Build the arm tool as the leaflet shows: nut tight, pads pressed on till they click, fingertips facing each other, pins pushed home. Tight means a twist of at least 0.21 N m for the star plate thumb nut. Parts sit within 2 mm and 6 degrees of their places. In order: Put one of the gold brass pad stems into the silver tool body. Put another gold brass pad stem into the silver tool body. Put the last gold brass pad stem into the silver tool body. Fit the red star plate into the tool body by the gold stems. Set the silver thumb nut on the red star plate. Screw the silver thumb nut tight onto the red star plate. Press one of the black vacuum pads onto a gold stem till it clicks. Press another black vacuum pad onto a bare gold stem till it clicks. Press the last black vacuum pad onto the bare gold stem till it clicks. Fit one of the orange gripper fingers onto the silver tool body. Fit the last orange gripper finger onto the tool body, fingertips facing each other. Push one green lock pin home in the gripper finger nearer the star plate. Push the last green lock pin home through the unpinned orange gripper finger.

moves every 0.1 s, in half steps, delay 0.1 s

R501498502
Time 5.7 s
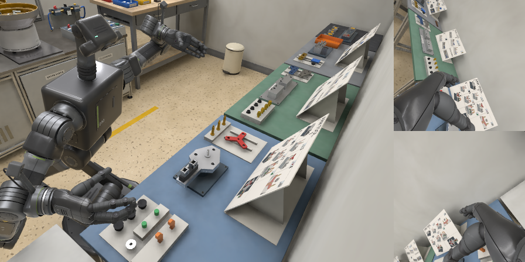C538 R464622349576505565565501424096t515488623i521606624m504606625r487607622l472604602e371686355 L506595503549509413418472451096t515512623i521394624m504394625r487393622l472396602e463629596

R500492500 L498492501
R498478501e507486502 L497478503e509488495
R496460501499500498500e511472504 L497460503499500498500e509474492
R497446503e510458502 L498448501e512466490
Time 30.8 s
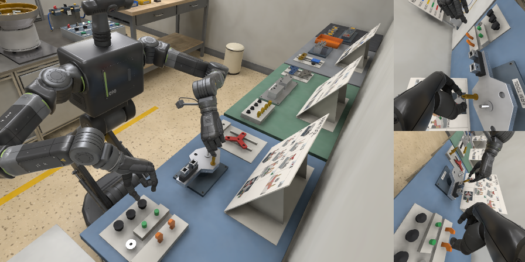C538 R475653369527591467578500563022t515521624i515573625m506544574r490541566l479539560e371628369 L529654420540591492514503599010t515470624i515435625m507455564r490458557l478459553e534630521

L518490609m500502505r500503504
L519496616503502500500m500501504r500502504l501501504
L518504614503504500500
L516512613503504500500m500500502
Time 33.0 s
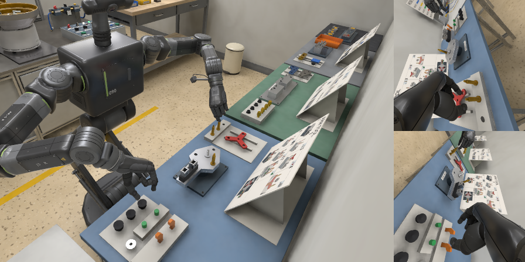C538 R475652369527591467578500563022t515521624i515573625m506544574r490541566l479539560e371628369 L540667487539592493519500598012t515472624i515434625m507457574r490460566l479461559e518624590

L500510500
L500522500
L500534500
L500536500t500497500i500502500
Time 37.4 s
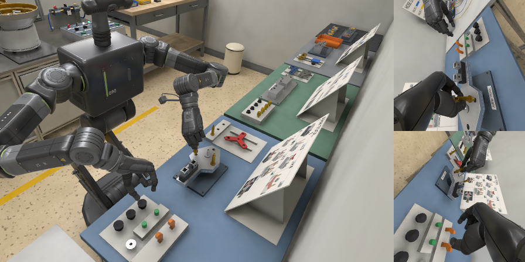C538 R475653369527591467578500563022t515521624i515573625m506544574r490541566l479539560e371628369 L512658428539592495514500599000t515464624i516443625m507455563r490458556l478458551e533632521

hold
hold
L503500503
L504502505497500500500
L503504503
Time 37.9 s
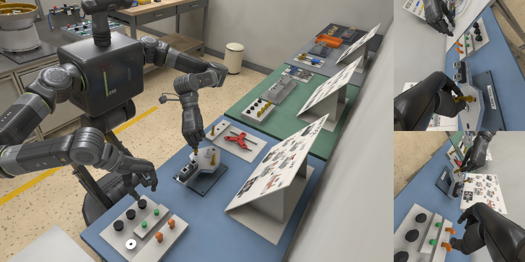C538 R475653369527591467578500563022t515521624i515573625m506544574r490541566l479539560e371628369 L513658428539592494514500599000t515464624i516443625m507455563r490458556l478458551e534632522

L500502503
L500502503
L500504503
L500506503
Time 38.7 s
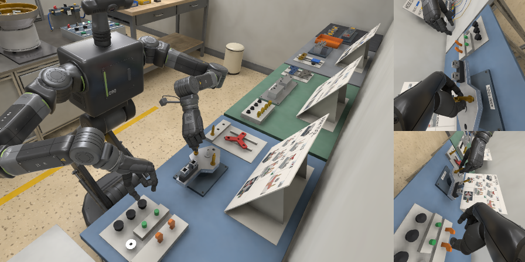C538 R475653369527591467578500563022t515521624i515573625m506544574r490541566l479539560e371628369 L513660428539592494514501599000t515464624i516443625m507455563r490458556l478458551e533633523

L500502503
L500506503
L500508503
L500506503
hold
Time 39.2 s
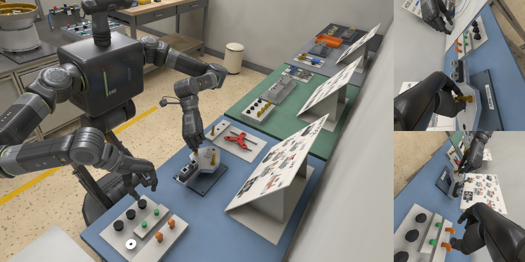C538 R475653369527591467578500563022t515521624i515573625m506544574r490541566l479539560e371628369 L513661428539592494514501599000t515464624i516443625m507455563r490458556l478458551e533634523

hold
hold
Lt501494498i501505498
L500496503t500499500i500501500
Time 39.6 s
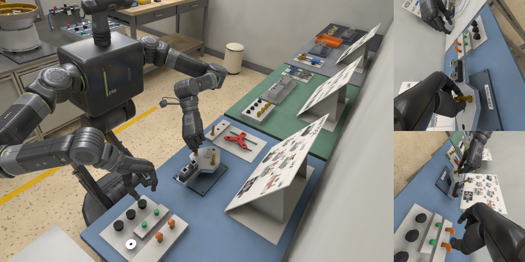C538 R475653369527591467578500563022t515521624i515573625m506544574r490541566l479539560e371628369 L513662428539592494514501599000t515464624i516443625m507455563r490458556l478458551e533634523

Lt500501500i500499500
L500494503t500502500i500499500
L500486503t500502500i500498500
L498474504t500503500i499497500
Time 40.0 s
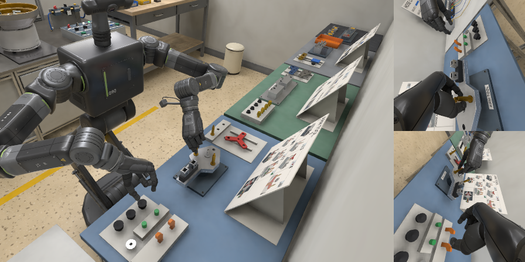C538 R475653369527591467578500563022t515521624i515573625m506544574r490541566l479539560e371628369 L513661428539592494514501599004t515467624i516441625m507455563r490458556l478458551e533634523

L502460512t500505500i499495500m500500502r500500503l500502503
L507452525i499495500m500501507r500501504l500501503
L519458549500502500500m499500505r500503505l501502506
L531474573m499500503r500501505l501500503e512480575
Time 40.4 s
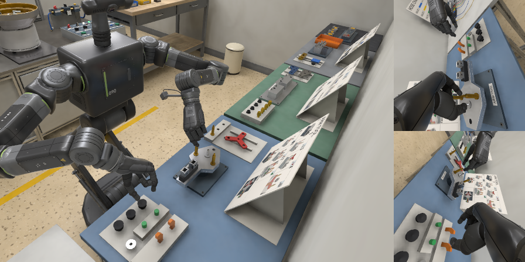C538 R475653369527591467578500563022t515521624i515573625m506544574r490541566l479539560e371628369 L514653431540592493514501599011t515471624i515435625m507456568r490459559l478459554e534631524

L539488592501502502500m500500502r500500504l500500503
L540496601m500500502r500499503l500500502
L540506604501504502500m500500502r500500502
L540516601m500500502r500500502
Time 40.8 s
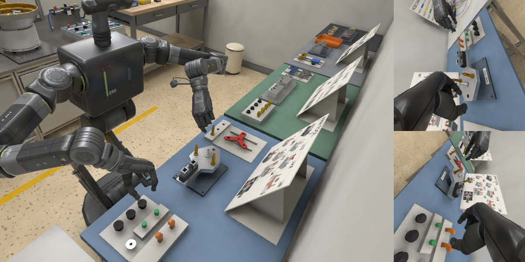C538 R475653369527591467578500563022t515521624i515573625m506544574r490541566l479539560e371628369 L522651450539592493516501599012t515472624i515434625m506456570r490459564l478460558e536628544

L539530597m500500502l500500501
L534540590502502499500m500500502
L529548577m500500502l500501501
L525548560500502500500m500500502
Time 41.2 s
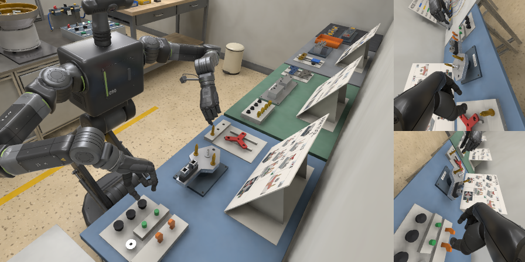C538 R475653369527591467578500563022t515521624i515573625m506544574r490541566l479539560e371628369 L530658470539592493518500598012t515472624i515434625m506456572r490460566l478460559e529628570

L516542539501502502500l501501501
L508530519
L502514506
hold
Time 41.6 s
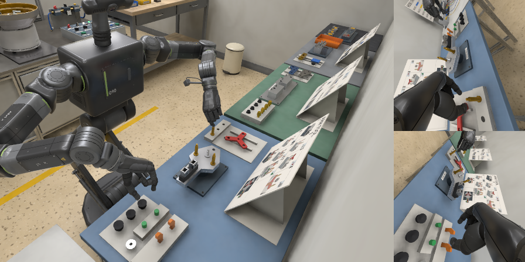C538 R475652369527591467578500563022t515521624i515573625m506544574r490541566l479539560e371628369 L533666477538592493519500598012t515472624i515434625m507456574r490460566l479461560e524628581

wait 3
L500500500
L499500498
hold
hold
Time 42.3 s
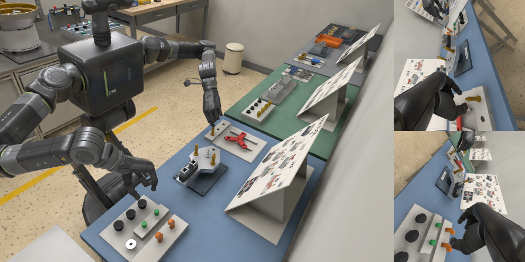C538 R475652369527591467578500563022t515521624i515573625m506544574r490541566l479539560e371628369 L533667477539592493519500598012t515472624i515434625m507456574r490460566l479461560e524628581

hold
L500510500
L500522500
L500534500
L500536500t500497500i500503500
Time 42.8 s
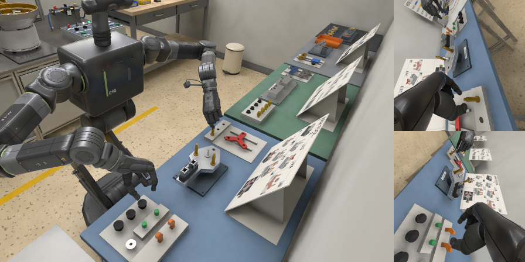C538 R475652369527591467578500563022t515521624i515573625m506544574r490541566l479539560e371628369 L533669477538592493519500598012t515472624i515434625m507456574r490460566l479461560e524629581

L498530501t500495500i500505500
L498520501t500495500i500505500
Lt500495500i501506500
Lt500495500i501506500
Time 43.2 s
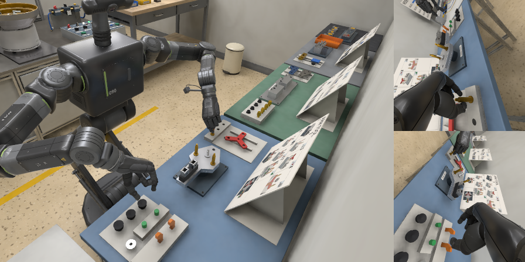C538 R475652369527591467578500563022t515521624i515573625m506544574r490541566l479539560e371628369 L533676476538592493519500598006t515468624i515438626m507456574r490460566l479461560e523631581

Lt500495500i501506500
Lt500498499i500503499
Lt501493497i501507497m500500499r500500499l500500498
Lt501489496i502510496m500500497r500500497l500500497
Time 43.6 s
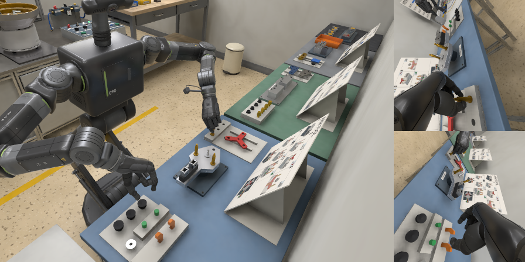C538 R475652369527591467578500563022t515521624i515573625m506544574r490541566l479539560e371628369 L533676476538592493519500598002t515466625i516442626m507456574r490460566l479461560e523631581

Lt501488496i502511496l501500497
Lm500500497r500500497l501499497
Lm500500497r500500497
L500492500m500500497r500500497l500500498
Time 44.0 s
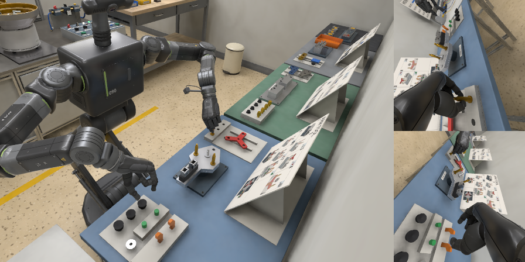C538 R475652369527591467578500563022t515521624i515573625m506544574r490541566l479539560e371628369 L533676476538592493519500598000t515465624i516443625m507456571r490460563l479461556e523631581

L500482500m500500497r500500497l500500498
L499462498
L498444494m500500497r500499497l500499498e511478494
L497428477500498500500
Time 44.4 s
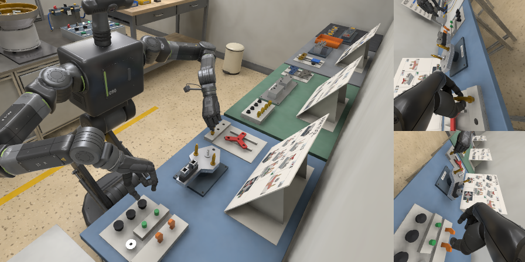C538 R475652369527591467578500563022t515521624i515573625m506544574r490541566l479539560e371628369 L533672476539592493519500598000t515465624i516443625m507456567r491460560l479460554e523630580

L496422457t502489497m500500497l500499498
L495430430500496500500r499499498
L494440410
L492452398500496500500m500499499r499499499l500499499
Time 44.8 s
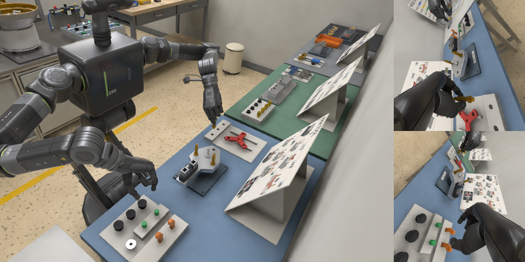C538 R475652369527591467578500563022t515521624i515573625m506544574r490541566l479539560e371628369 L532658468539592493517500598000t515465624i516443625m507456564r490459557l479459552e530628569

L493460395
L492478401499498498500
L493498415499498498500
L495522440
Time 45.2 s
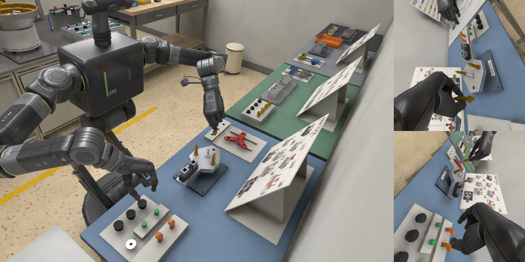C538 R475653369526591467578500563022t515521624i515573625m506544574r490541566l479539560e371628369 L531650446539592494515500599001t515465624i516443625m507455563r490458556l478458551e536627544

L497534464499498498500
L499536486
L499526496
L500512500
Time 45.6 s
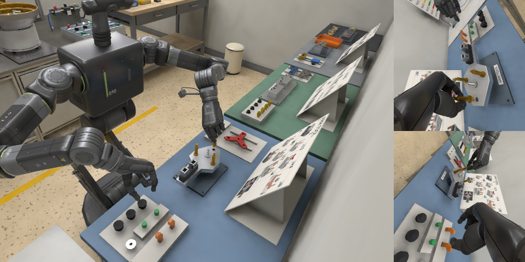C538 R475653369527591467578500563022t515521624i515573625m506544574r490541566l479539560e371628369 L530656436539592495514499599001t515465624i516443625m507455563r490458556l478458551e535631535

L498502501
hold
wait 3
L501498504
hold
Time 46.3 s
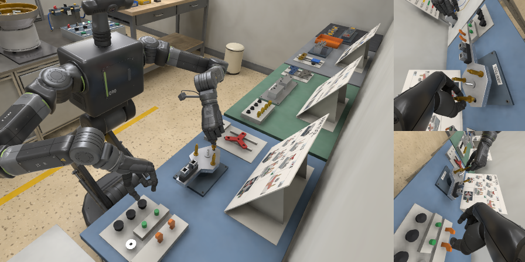C538 R475653369527591467578500563022t515521624i515573625m506544574r490541566l479539560e371628369 L530658436539592495514500599001t515465624i516443625m507455563r490458556l478458551e535632535

hold
hold
L499498506497500500500
L501500507496500501500
L502502506
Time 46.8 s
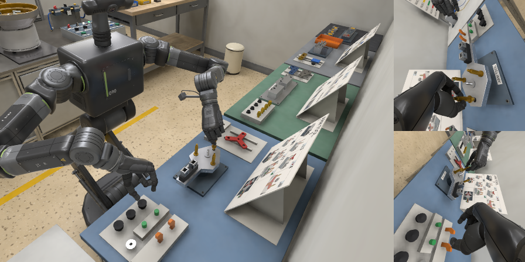C538 R475653369527591467578500563022t515521624i515573625m506544574r490541566l479539560e371628369 L530658436539592494514500599001t515465624i516443625m507455563r490458556l478458551e535632536

L501502504
L500504503
L498504501
L498506501
